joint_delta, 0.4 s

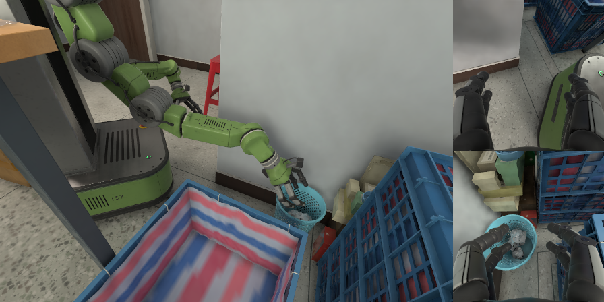R joints 33 6 26 54 7 -48 118, 590 -544 322, 56 -44 -71, -68 -73 -9, 63, tips 18 -40 147, 18 39 147, -18 39 147, -18 -39 147. L joints 3 -35 34 89 74 -99 49, 356 37 313, 14 -68 -72, -92 -36 17, 126, tips 18 74 147, 18 -74 147, -18 -74 147, -18 74 147. Torso joints 261. Camera 187 -857 856, 31 71 -64, 93 -36 5

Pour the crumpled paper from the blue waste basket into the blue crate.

R500501498507503493501501t500500500i500500500m500500500r500500500 L499497505501500498503500 T487
